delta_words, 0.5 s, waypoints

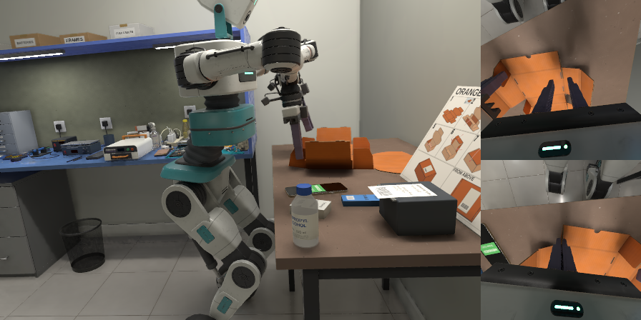R 177 256 1068, 10 99 -3, 31 0 95, 2. L 246 191 1242, 29 95 -10, 31 0 95, 35. Base. Camera 303, -2 23 97, 100 8 0

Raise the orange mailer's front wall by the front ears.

R right 1 up 5 tipaway 6 tipleft 20 close 2 L right 0 B500500500
